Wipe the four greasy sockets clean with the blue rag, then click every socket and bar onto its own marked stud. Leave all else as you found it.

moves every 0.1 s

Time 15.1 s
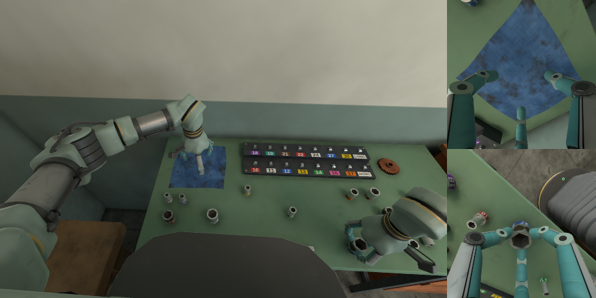C550 R595650287500600500401501488030t500476644i518512644m480512644e643562246 L476652361500600500403500524087t500552647i544475647m455474647e420586319

L498520499500501500500t500497500i495502500m504503500
L499514499t500496500i495502500m504503500
Lt500495500i496503500m504502500
Lt500495500i496503500m505502500
Lt500495500i496503500m505502500
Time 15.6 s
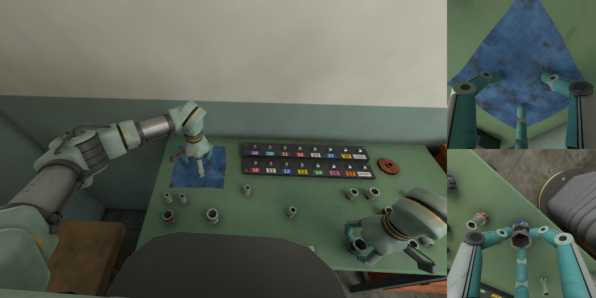C550 R595651287500600500401501488030t500476644i518512644m480512644e643562246 L476657361500600500403500524076t500546647i539477646m460477646e421587319

Lt500495500i496502500
L498502499500500501500t500495500i496502500m504502500
Rt500535479i461475464m540473461 Lt500495500i496502500m504502500
Lt500495500i496502500
Lt500495500i496502500m504503500
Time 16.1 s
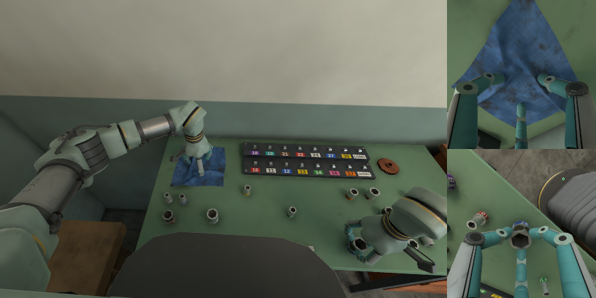C550 R595651287500600500401500488030t500475645i518511644m480511644e643562246 L476657362500600500403500524066t500539647i535480646m464479646e421587319

Lt500495500
Lt500495500i496502501m504502501
Lt500495500m504502501
Lt500495500i496502500m504502500
Lt500495500i495503500m505503500
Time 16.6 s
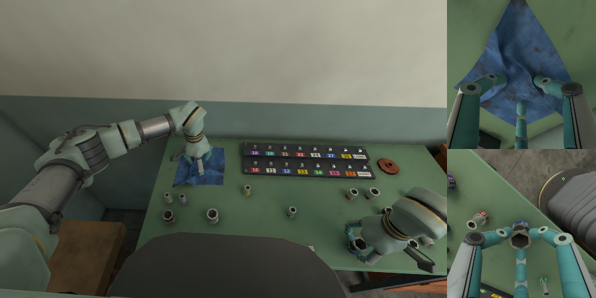C550 R595650287500600500401501488030t500475645i518511644m480511644e643562246 L476657362500600500403500525055t500532647i532482647m467481647e421587319

Lt500495500m505503500
L498502498t500495500i496502500
Rt500536478i463475465m541475461 Lt500495500i496502500m504503500
Lt500495500i496502500m504503500
Lt500495500i496502500m504503500
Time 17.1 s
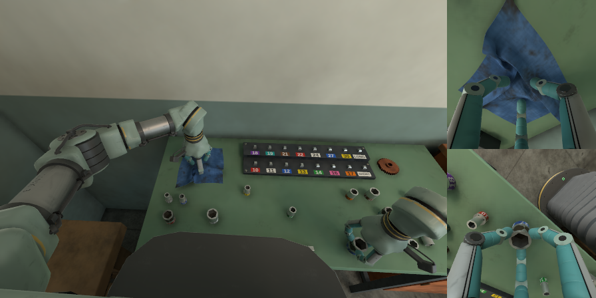C550 R595650287500600500401501488030t500475645i518511644m480511644e643562246 L476657362500600500403500524042t500525647i526485646m472484646e421587319

Lt500495500i496502500m504502500
Lt500495500i496502500m504502500
Lt500495500m504502500
Lt500495500i497502500m504502500
Lt500495500i497502500m504502500
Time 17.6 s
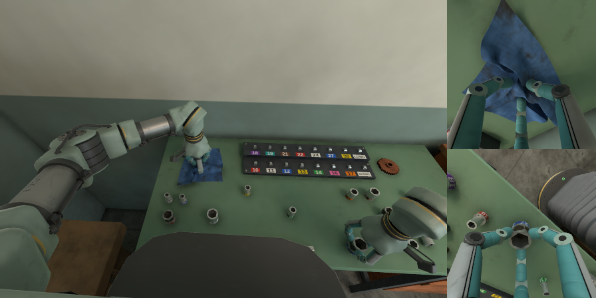C550 R595650287500600500401501488030t500475645i518511644m480511644e643562246 L476657361500600500403500524030t500517646i522487646m478487646e421587319

Lt500496500i497502500m503502500
Lt500496500i497502500m503502500
Lt500496500i497502500m503502500
Lt500496501i497502501m503502501
Lt500496501i497502501m503502501
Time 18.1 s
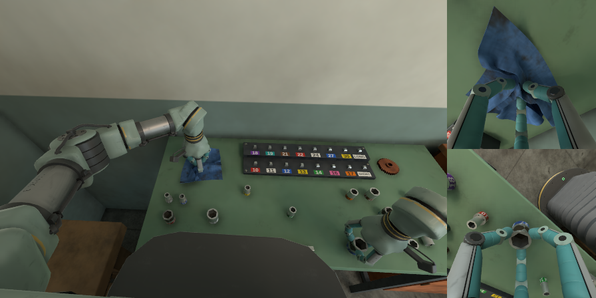C550 R595650287500600500401501488030t500475645i518511644m480511644e643562246 L476657362500600500403500524018t500510647i517490647m482489647e421587319

Lt500496500i497502500m503502500
Lt500495500i496502500m504503500
Lt500495500i495502500m505503500
Lt500495500i496502500
R499497499 L499501498t500495500i496502500m504502500
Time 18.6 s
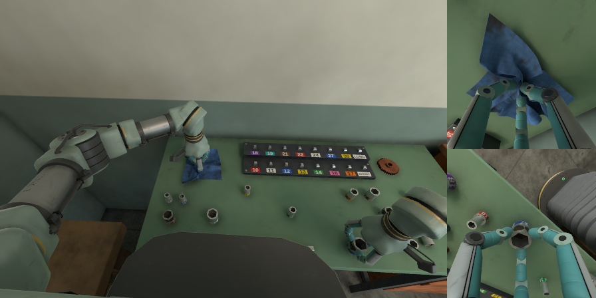C550 R595650287500600500401501488030t500475645i518511644m480511644e643562246 L476656362500600500403500524009t500505647i513492647m486492647e421587319

R499490499 L499496498t500500499i495503500m505503500
R497482500500500501500 L499488498t500500499
R485472508500500504500 L499472498i494504499m506504499
R469467516501500507500 L499454499i493505499m506504499
R453467525501500511500 L498441498m507504499
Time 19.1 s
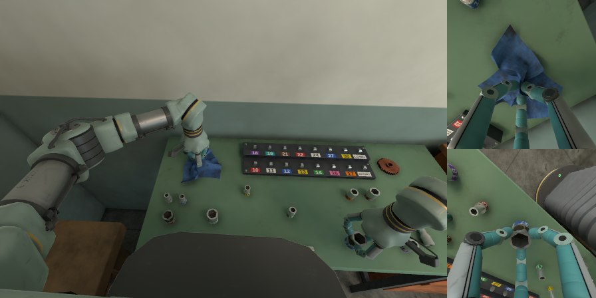C550 R589643290496600501401496488030t500475645i518511644m480511644e643560246 L476648361499600500403499525006t500507648i511493649m489494648e419583320

R444471530501500513500 L498434499500500499500i497502498
R439475534500500515500e486508548 L501433495500500496500i494503497m505502498
R437477535501500516500e483508549 L505435490499500492500t500489494i485509491m514507491
R437477535501500516500 L511444479499500483500t500481489i475514483m523513483
R437477534501500516500 L518454469498500475500t500476485i469518476m530517476
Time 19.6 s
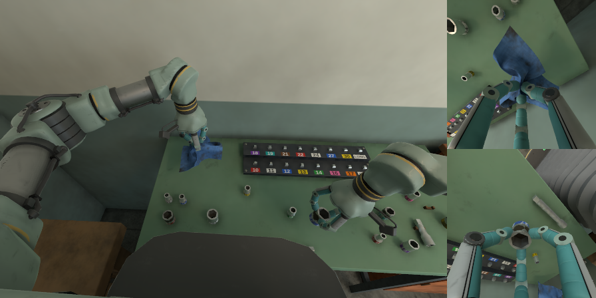C550 R565633304476597502404476488030t500475645i518511644m480511644e638563263 L479623357510599500404510524004t500507647i510494648m490494648e414570321

R437477534501500516500 L522468461498500467500
R437478534501500516500 L525480457498500463500
R437478534501500515500t499536477i463475466m541474460 L526488456498500462500
R437478535501500515500 L527491456498500461500
R438479534501500515500e468512541 L527492457497500462500
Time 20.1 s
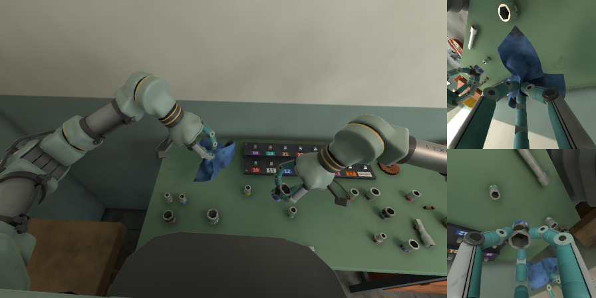C550 R537624320454589502412455487030t500475645i518511644m480511644e626570284 L492615339561579497424560524004t500506647i509494648m490494648e400592306

R441480533501500515500 L526493459497500464500
R451483527501500513500 L521494466498500470500
R463486520501500510500 L515495474499500478500
R478491511 L509496485500500487500
hold
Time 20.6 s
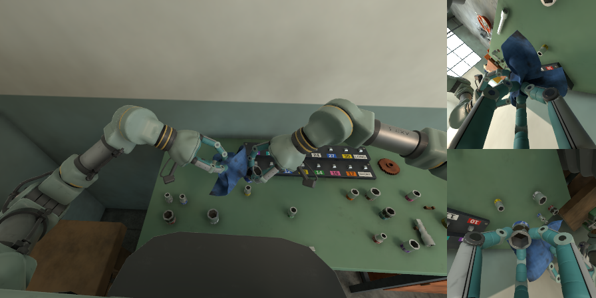C550 R523619328443582503418444487030t500475645i519511644m480511644e619573292 L499613330581558496444580522004t500506647i509494648m490494648e399605294

L502498497500500497500
hold
Rt499536478
hold
hold
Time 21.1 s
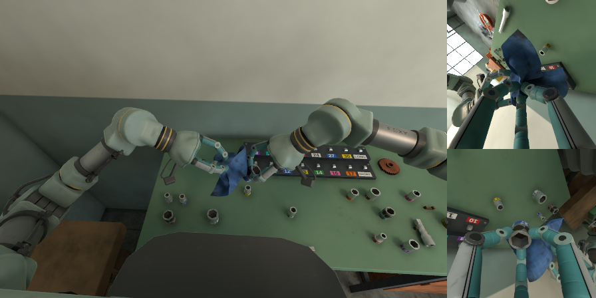C550 R522619328443582503418444487030t500475645i519510644m480511644e618573293 L499612329582557496445581522004t500506647i509494648m490494648e399606293

hold
R501498498 L500500498
hold
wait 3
L505501498
L511504498
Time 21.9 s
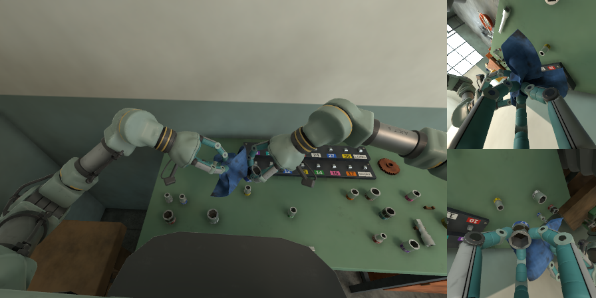C550 R523619328443582503418444487030t500475645i519510644m480511644e618573293 L499613329582557496445581522004t500506647i509494648m490494648e399606293

Rt499536478i464475467 L521510498500500501500
Rt500538476i459477463m542476462 L529515498
L530516498
L527514498
L519510498
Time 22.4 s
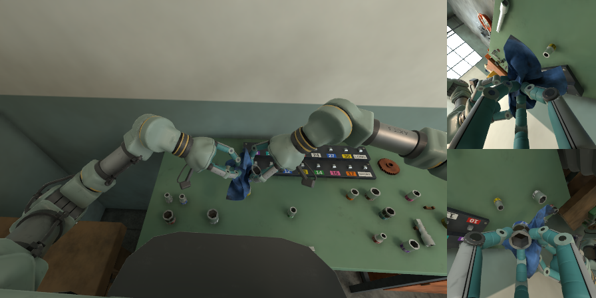C550 R523619328443582503418444487030t500475645i518511644m480511645e618573293 L509618329582558495445580522004t500506647i509494648m490494648e406610295

R500498498499502501500 L513507498
R499498498491513501500 L507504498
R499498499483525502500t500537477i460476464m541476463
R498497499476535502500
R498497500476535502500
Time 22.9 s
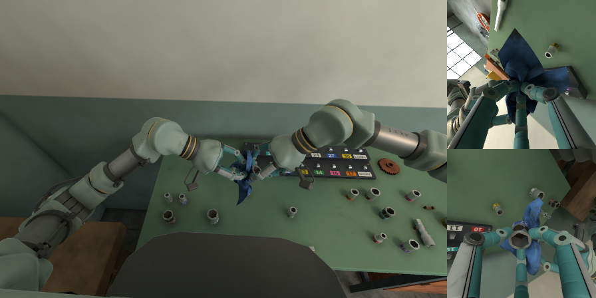C550 R523619328443582503419443512030t500475645i518511644m481511645e618574292 L512620329582558496445580522004t500506647i509493648m490494648e409611296

R498497500493511501500
R498497500514481500500
R498497500531456499500e500489504
R498497499539445498500
R498497499541441498500
